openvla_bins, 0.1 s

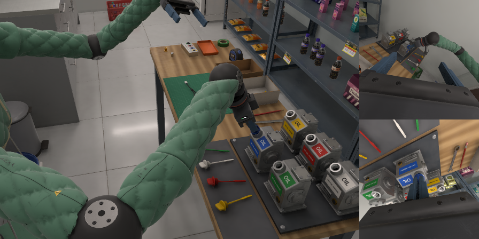R 222 21 997, 48 61 63, -8 -69 72, 4. L 37 -329 1087, 46 75 -47, -77 8 -63, 110. Camera 1630, 0 -79 -62

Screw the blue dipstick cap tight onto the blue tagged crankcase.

128 128 128 148 153 154 0 128 128 128 128 128 128 255
